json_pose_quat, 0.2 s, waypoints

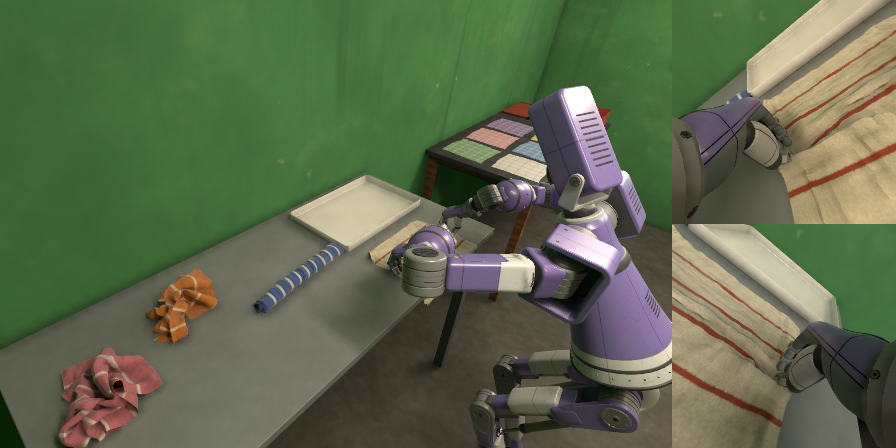R 482 -167 854, 1 0 -100, 100 0 1, 4, tips 15 38 124, 21 56 125, 4 58 125, -13 59 122. L 485 138 854, 1 0 -100, -100 0 -1, 6, tips 15 -36 124, 21 -57 125, 4 -57 125, -13 -59 122. Base. Camera 20 1061 1702, 53 -64 -56, -75 -66 5
{"right": {"position": [0.482, -0.167, 0.854], "rotation": [0.002, 0.705, 0.709, 0.004], "gripper": 0.004, "thumb": [0.015, 0.038, 0.124], "index": [0.021, 0.056, 0.125], "middle": [0.004, 0.058, 0.125], "ring": [-0.013, 0.059, 0.122]}, "left": {"position": [0.485, 0.138, 0.854], "rotation": [0.004, -0.707, 0.707, -0.006], "gripper": 0.006, "thumb": [0.015, -0.036, 0.124], "index": [0.021, -0.057, 0.125], "middle": [0.004, -0.057, 0.125], "ring": [-0.013, -0.059, 0.122]}, "base": [0.000, 0.000, 0.000]}

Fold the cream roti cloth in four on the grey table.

{"right": {"position": [0.482, -0.167, 0.851], "rotation": [0.000, 0.705, 0.709, 0.001], "gripper": 0.000, "thumb": [0.016, 0.049, 0.120], "index": [0.021, 0.052, 0.123], "middle": [0.004, 0.057, 0.124], "ring": [-0.013, 0.055, 0.122]}, "left": {"position": [0.485, 0.138, 0.850], "rotation": [0.002, -0.707, 0.707, -0.004], "gripper": 0.004, "thumb": [0.015, -0.040, 0.123], "index": [0.021, -0.056, 0.125], "middle": [0.004, -0.057, 0.126], "ring": [-0.013, -0.054, 0.122]}}
